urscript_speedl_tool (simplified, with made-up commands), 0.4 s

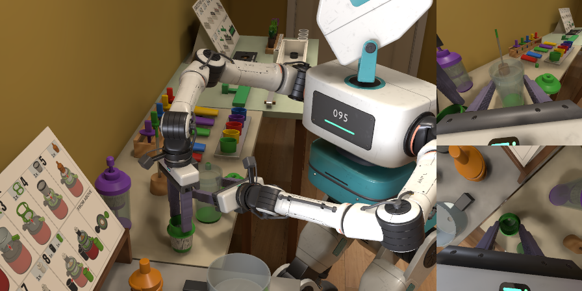R -98 812 1090, 0 100 0, -48 0 88, 55. L -36 809 1225, -58 34 74, 78 0 62, 78. Base. Camera 1663, 0 49 87, 100 1 0

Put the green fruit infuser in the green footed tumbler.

right: speedl(in_tool([0.001, -0.002, -0.187, 0.00, 0.00, -0.10]), a=5)
right: rq_move(152)
left: speedl(in_tool([0.000, 0.000, 0.000, 0.00, 0.00, 0.00]), a=5)
left: rq_move(116)
set_base([0.000, 0.000, 0.000])
